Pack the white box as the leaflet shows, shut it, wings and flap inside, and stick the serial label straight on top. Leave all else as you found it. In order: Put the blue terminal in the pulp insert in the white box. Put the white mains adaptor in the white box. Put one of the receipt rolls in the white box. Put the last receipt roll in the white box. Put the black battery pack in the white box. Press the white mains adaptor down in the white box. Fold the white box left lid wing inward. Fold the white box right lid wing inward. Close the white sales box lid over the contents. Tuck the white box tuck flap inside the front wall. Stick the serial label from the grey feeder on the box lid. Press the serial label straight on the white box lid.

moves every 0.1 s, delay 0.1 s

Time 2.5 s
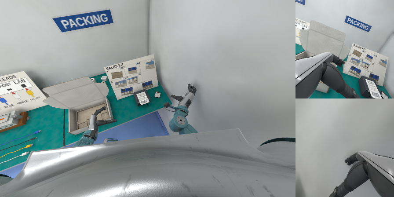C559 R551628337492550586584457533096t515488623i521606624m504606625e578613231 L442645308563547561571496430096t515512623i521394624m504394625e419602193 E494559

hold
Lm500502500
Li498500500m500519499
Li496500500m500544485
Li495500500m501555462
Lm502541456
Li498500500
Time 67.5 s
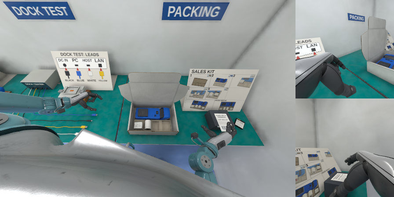C554 R588629298531550581590457493096t515488623i521606624m504606625e550613189 L420636338566575499471524407041t515491624i515416625m506456574e373545284 E520554

L473510504495485490500
L474511503495485490500
L476513502496485489500
L483510501498488492500
hold
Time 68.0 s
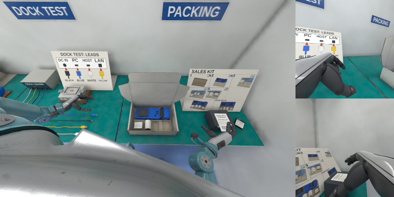C554 R588629298531550581590457493096t515488623i521606624m504606625e550613189 L406641340578561512501518402041t515491624i515416625m506456574e375552288 E520554

L499501500
hold
hold
B500500497
B501501489
B503502479
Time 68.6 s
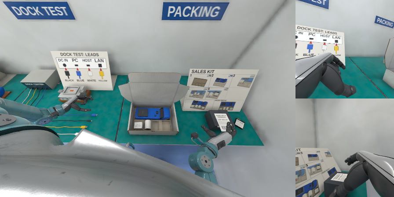C554 R588629298531550581590457493096t515488623i521606624m504606625e550613189 L405641341578560514504518402041t515491624i515416625m506456574e375554288 E520554

B504503469
B504503460
B505504451
B506505443
B507505436
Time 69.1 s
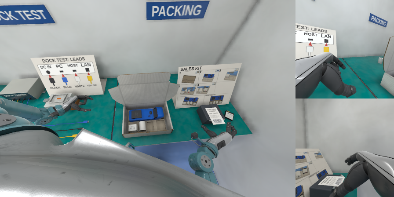C554 R588629298531550581590457493096t515488623i521606624m504606625e549613188 L405641341578560514504518402041t515491624i515416625m506456574e377554292 E520554

B508506430
B509506426
B509506424
B509506423
B509506422
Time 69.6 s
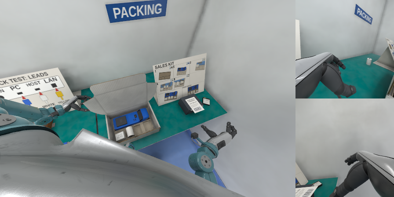C554 R588629298531550581590457493096t515488623i521606624m504606625e549613188 L405641341578560514504518402041t515491624i515416625m506456574e377554292 E520554

B509506423
B508506426
B507506430
B507505436
B507504442
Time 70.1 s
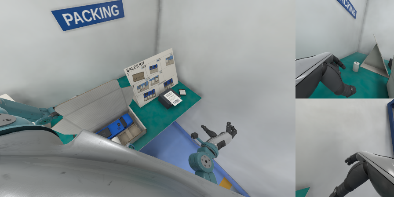C554 R588629298531550581590457493096t515488623i521606624m504606625e550613189 L405641341578560514504518402041t515491624i515416625m506456574e375554288 E520554

B506504450
B505504458
B503503468
B502502477
B501501488
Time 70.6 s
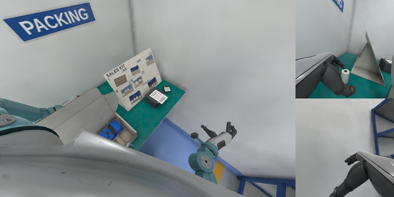C554 R588629298531550581590457493096t515488623i521606624m504606625e550613188 L405642341578560514504518402041t515491624i515416625m506456574e376553289 E520554

hold
hold
L492505501499494496500 B500500500
L485511503497488491500
L484515504496486489500
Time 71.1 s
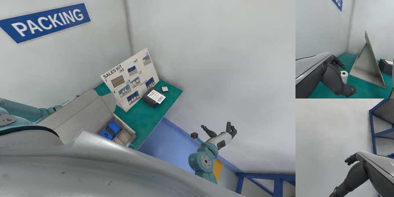C554 R588629298531550581590457493096t515488623i521606624m504606625e550613189 L404642341579559516507518402040t515491624i515416625m506456574e376555289 E520554

L486515504495486490500
L491516505495486490500
L495517507495486489500
L502519510495486489500
L507520511495487490500
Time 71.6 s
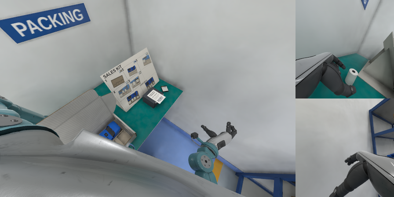C554 R588629298531550581590457493096t515488623i521606624m504606625e550613189 L398650344583544533534505406040t515491624i515416625m506456574e380566291 E520554

L506513508496492494500
L503505503
hold
hold
hold
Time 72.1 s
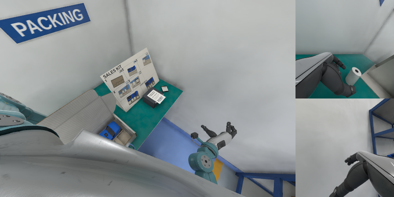C554 R588629298531550581590457493096t515488623i521606624m504606625e550613189 L400655348583538541546496411041t515491624i515416625m506456574e383571292 E520554

L505502505t500498500i500503500
L510505511
L512507513t501493500i501507500m500500498
L512506513t501500500i500501500m499500500
L513507512t500495500i500505500m500500499
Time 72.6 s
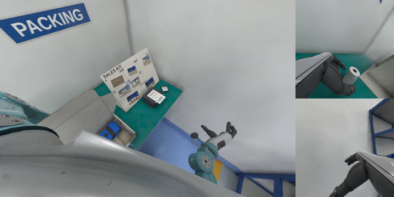C554 R588629298531550581590457493096t515488623i521606624m504606625e550613189 L405658353583538541545496411034t515487624i515421625m506456573e385574293 E520554

L511506512t500501500i500498500m500500501
L507504507
Lt500501500
L500500500
Li500499500
Lt500497500i500503500
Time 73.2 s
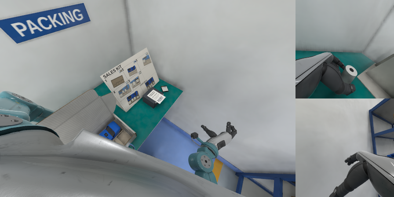C554 R588629298531550581590457493096t515488623i521606624m504606625e550613189 L408659356583538541546496411035t515488624i515419625m506456574e387576295 E520554

Lt500495500i500505500
Lt500495500
Lt500496500i500505500
Lt500496500i500505500
Lt500496500i500505500
Lt500496500i500505500
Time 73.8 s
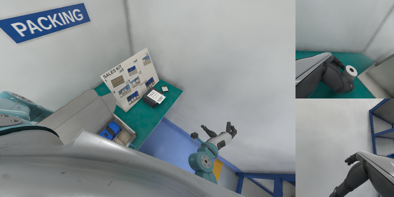C554 R588629298531550581590457493096t515488623i521606624m504606625e550613189 L408659356583539541545496411026t515482624i515426625m506456574e387576295 E520554

Lt500496500i499500500
Lt500498499i500504499
Lt500493499i501509498m500500498
Lt501488498i502514497m500500497
Lm500500497
Lt501486497i501513497m500500497
Lm500500497
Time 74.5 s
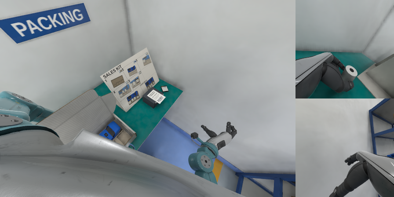C554 R588629298531550581590457493096t515488623i521606624m504606625e550613189 L408659356583539541545496411021t515479624i516430625m506456571e387576294 E520554

Lm500500497
Lm500500497
hold
L500498500m500500497
L498488500501502501500
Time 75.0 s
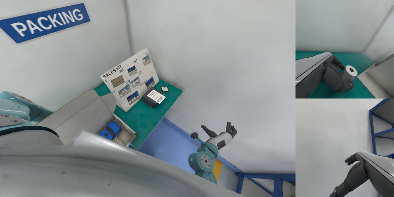C554 R588629298531550581590457493096t515488623i521606624m504606625e550613189 L408659356583539541545496411021t515479624i515430625m506456567e387576295 E520554

L496477501502504503500m500500497
L494471500503507507500
L493470498504510510500
L492473496504512511500m500499499
L493476495504513510500
